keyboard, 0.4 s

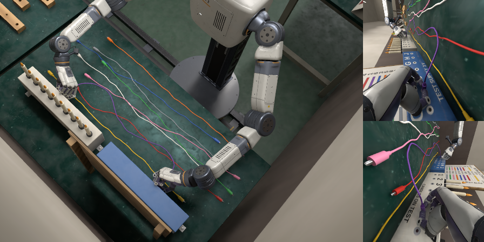R -389 1442 638, -46 68 -57, 78 0 -63, 1, tips 19 35 106, 19 57 108, 7 45 62, -11 43 56, -22 42 51. L 29 1442 251, -54 67 -51, 69 0 -72, 1, tips 20 -35 106, 18 -58 108, 7 -45 62, -11 -43 56, -22 -42 51. Base. Camera 1490, 8 93 35, 100 -9 0

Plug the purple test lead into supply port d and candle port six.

R> d8 r13 w8 z4 thumb -1 -16 7 index -3 15 8 L> d7 r13 w8 z3 thumb 0 15 8 index -3 -15 7
